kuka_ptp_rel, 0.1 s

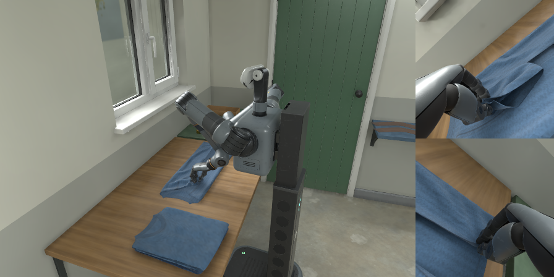R joints 19 102 -57 112 51 -17 49, 503 -458 29, -1 1 -100, 100 6 -1, 0, tips 15 40 123, 24 51 125, 6 53 124, -13 55 122. L joints 119 14 -121 127 -130 78 -23, 372 31 42, 23 3 -97, -97 -10 -23, 0, tips 16 -40 123, 24 -56 125, 6 -55 125, -13 -54 122. Torso joints 632. Base. Camera -300 1208 895, 42 -81 -41, -90 -44 -3

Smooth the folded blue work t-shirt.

R: PTP_REL {A1 0.04, A2 -0.04, A3 -0.02, A4 -0.03, A5 0.05, A6 -0.03, A7 -0.06}
R: GRIP(36.1)
R: SET_thumb({thumb_x -0.2, thumb_y -2.7, thumb_z -0.8})
R: SET_index({index_x 0.2, index_y 2.1, index_z -0.7})
R: SET_middle({middle_x 0.0, middle_y -0.1, middle_z -1.5})
R: SET_ring({ring_x 0.5, ring_y -2.0, ring_z -1.2})
L: GRIP(36.7)
L: SET_thumb({thumb_x 0.3, thumb_y 3.3, thumb_z -0.9})
L: SET_index({index_x 0.2, index_y -2.7, index_z -0.5})
L: SET_middle({middle_x 0.0, middle_y -2.4, middle_z -1.1})
